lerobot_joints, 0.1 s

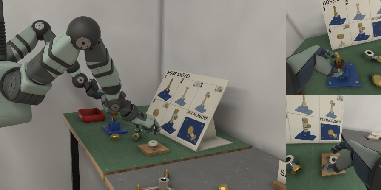R joints 163 48 -15 133 12 33 13, 467 -360 75, 44 37 -82, 65 -76 0, 50, tips 13 8 105, 20 70 106, 6 71 105, -8 34 55. L joints 133 -1 41 111 18 22 34, 507 -82 95, 5 -57 -82, -100 -9 0, 29, tips 12 -10 105, 12 -68 105, 5 -37 62, -9 -34 55. Torso joints 695. Base. Camera -289 -1190 442, 65 73 -20, 75 -66 1
{"right_j1.pos": 163.4, "right_j2.pos": 48.1, "right_j3.pos": -14.8, "right_j4.pos": 132.5, "right_j5.pos": 11.8, "right_j6.pos": 33.0, "right_j7.pos": 13.0, "right_grip.pos": 62, "right_thumb_x.pos": 12.7, "right_thumb_y.pos": 8.1, "right_thumb_z.pos": 104.5, "right_index_x.pos": 19.6, "right_index_y.pos": 70.3, "right_index_z.pos": 105.6, "right_middle_x.pos": 5.7, "right_middle_y.pos": 70.8, "right_middle_z.pos": 105.5, "right_ring_x.pos": -8.5, "right_ring_y.pos": 33.7, "right_ring_z.pos": 55.0, "left_j1.pos": 133.1, "left_j2.pos": -0.9, "left_j3.pos": 41.1, "left_j4.pos": 111.1, "left_j5.pos": 18.5, "left_j6.pos": 22.0, "left_j7.pos": 33.8, "left_grip.pos": 36, "left_thumb_x.pos": 12.2, "left_thumb_y.pos": -10.3, "left_thumb_z.pos": 104.6, "left_index_x.pos": 12.1, "left_index_y.pos": -67.9, "left_index_z.pos": 105.2, "left_middle_x.pos": 5.3, "left_middle_y.pos": -36.7, "left_middle_z.pos": 62.0, "left_ring_x.pos": -8.7, "left_ring_y.pos": -33.9, "left_ring_z.pos": 55.3, "t1.pos": 695.3, "forward.pos": 0.0, "left.pos": 0.0, "turn_left.pos": 0.0}

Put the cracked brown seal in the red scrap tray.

{"right_j1.pos": 166.7, "right_j2.pos": 44.6, "right_j3.pos": -27.4, "right_j4.pos": 132.4, "right_j5.pos": 1.1, "right_j6.pos": 32.5, "right_j7.pos": 11.2, "right_grip.pos": 62, "right_thumb_x.pos": 12.4, "right_thumb_y.pos": 8.4, "right_thumb_z.pos": 104.6, "right_index_x.pos": 19.5, "right_index_y.pos": 70.3, "right_index_z.pos": 105.6, "right_middle_x.pos": 5.7, "right_middle_y.pos": 71.0, "right_middle_z.pos": 105.5, "right_ring_x.pos": -8.5, "right_ring_y.pos": 33.7, "right_ring_z.pos": 55.0, "left_j1.pos": 131.6, "left_j2.pos": -2.2, "left_j3.pos": 41.0, "left_j4.pos": 109.9, "left_j5.pos": 18.5, "left_j6.pos": 23.0, "left_j7.pos": 34.1, "left_grip.pos": 36, "left_thumb_x.pos": 12.0, "left_thumb_y.pos": -10.3, "left_thumb_z.pos": 104.5, "left_index_x.pos": 12.1, "left_index_y.pos": -67.9, "left_index_z.pos": 105.2, "left_middle_x.pos": 6.0, "left_middle_y.pos": -36.6, "left_middle_z.pos": 62.3, "left_ring_x.pos": -8.6, "left_ring_y.pos": -33.5, "left_ring_z.pos": 55.7, "t1.pos": 695.6, "forward.pos": 0.0, "left.pos": 0.0, "turn_left.pos": 0.0}
